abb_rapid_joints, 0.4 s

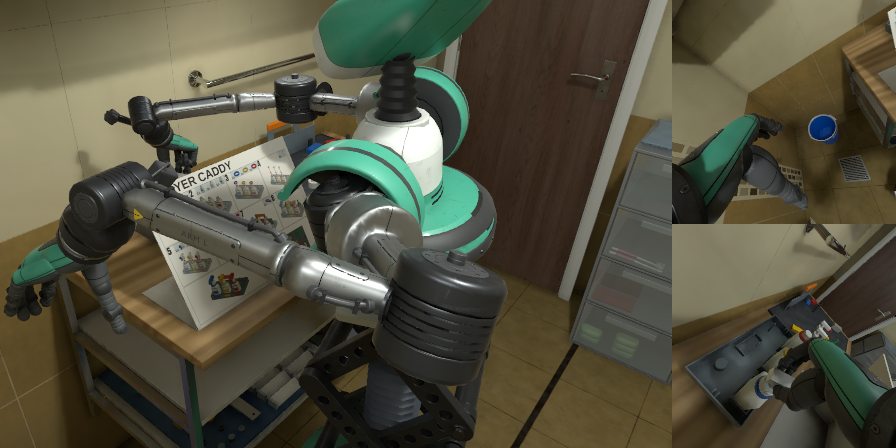R joints 89 16 -88 57 57 -112 128, 596 -184 178, -1 -1 -100, -3 -100 1, 14, tips 15 33 124, 24 61 125, 6 63 125, -10 42 56, -22 42 51. L joints 75 132 -56 132 109 -59 6, 301 438 335, -1 0 -100, -100 0 1, 96, tips 15 12 123, 21 -106 124, 4 -106 125, -12 -107 122, -28 -104 102. Torso joints 296. Base. Camera -162 834 797, 27 -81 -52, -94 -34 4
T_ROB_R: MoveAbsJ [88.8,15.7,-88.3,56.9,57.1,-112.2,127.5], vmax, fine, tool0;
T_ROB_R: g_MoveTo 14.1;
T_ROB_R: Set_thumb [14.9,32.7,124.3];
T_ROB_R: Set_index [24.1,61.1,125.1];
T_ROB_R: Set_middle [6.0,62.6,125.1];
T_ROB_R: Set_ring [-9.8,42.5,56.2];
T_ROB_R: Set_little [-21.9,41.6,51.1];
T_ROB_L: MoveAbsJ [74.7,131.7,-56.1,132.2,108.7,-58.6,6.0], vmax, fine, tool0;
T_ROB_L: g_MoveTo 96.0;
T_ROB_L: Set_thumb [15.1,12.0,123.1];
T_ROB_L: Set_index [21.1,-105.7,124.2];
T_ROB_L: Set_middle [4.0,-106.2,125.3];
T_ROB_L: Set_ring [-12.5,-106.9,121.5];
T_ROB_L: Set_little [-28.1,-104.4,102.2];
Set_torso [295.6];
Set_base [0.0,0.0,0.0];

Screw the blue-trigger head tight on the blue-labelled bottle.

T_ROB_R: MoveAbsJ [89.6,18.7,-88.7,62.8,56.0,-110.6,123.3], vmax, fine, tool0;
T_ROB_R: g_MoveTo 17.5;
T_ROB_R: Set_thumb [15.0,31.5,124.3];
T_ROB_R: Set_index [24.2,63.2,125.3];
T_ROB_R: Set_middle [6.4,65.0,125.6];
T_ROB_R: Set_ring [-9.9,41.9,56.7];
T_ROB_R: Set_little [-21.3,40.8,51.7];
T_ROB_L: MoveAbsJ [74.7,131.7,-56.1,132.2,108.7,-58.6,5.9], vmax, fine, tool0;
